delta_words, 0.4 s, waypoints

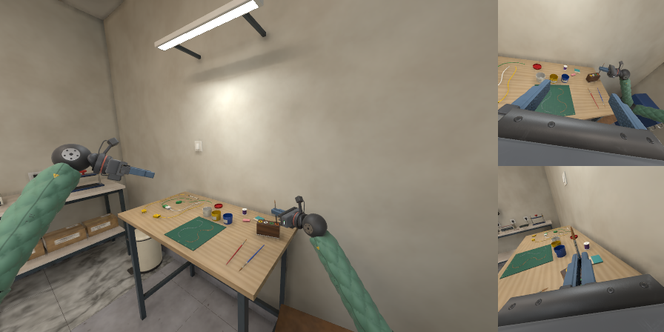R 125 363 744, -60 10 79, 79 -6 61, 4. L -383 149 618, 78 36 52, 59 -13 -80, 110. Camera 493, 0 19 98, 100 0 0

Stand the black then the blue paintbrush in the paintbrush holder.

R left 13 up 63 away 5 tipleft 1 close 4 L right 0 tipaway 0
